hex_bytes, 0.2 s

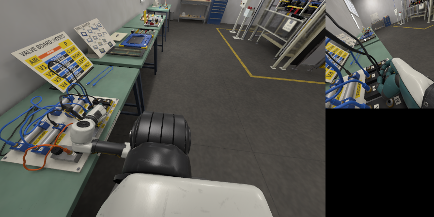R -379 498 407, -67 54 50, 60 -1 80, 0, tips 19 42 104, 20 59 106, 6 45 62, -10 43 56, -22 42 51. Base. Head -85 49. Camera 578, 3 76 65, 100 -4 0

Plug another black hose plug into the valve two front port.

7EE7F980B800800800FF1800800800800800800800800800800800800800800800800800800800800
